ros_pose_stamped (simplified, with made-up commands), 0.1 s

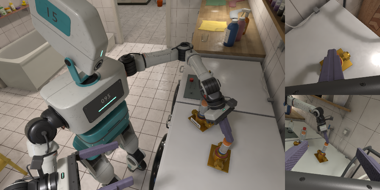R 377 -157 1227, 47 87 -16, 88 -44 20, 128. L 599 248 1017, 54 -13 -83, -24 -97 0, 0. Base. Camera 602 -267 1702, -50 53 -69, 78 62 -10
right_pose: {position: {x: 0.3768, y: -0.1571, z: 1.2272}, orientation: {x: -0.611, y: -0.455, z: -0.587, w: 0.272}}
right_gripper: {position: 0.1280}
left_pose: {position: {x: 0.5986, y: 0.2478, z: 1.0167}, orientation: {x: 0.951, y: -0.115, z: 0.286, w: 0.033}}
left_gripper: {position: 0.0000}
base: {forward: 0.0000, left: 0.0000, turn_left: 0.000}

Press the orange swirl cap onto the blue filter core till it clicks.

right_pose: {position: {x: 0.3813, y: -0.1558, z: 1.2263}, orientation: {x: -0.613, y: -0.455, z: -0.586, w: 0.273}}
left_pose: {position: {x: 0.5966, y: 0.2496, z: 1.0171}, orientation: {x: 0.958, y: -0.115, z: 0.260, w: 0.032}}
left_gripper: {position: 0.0002}
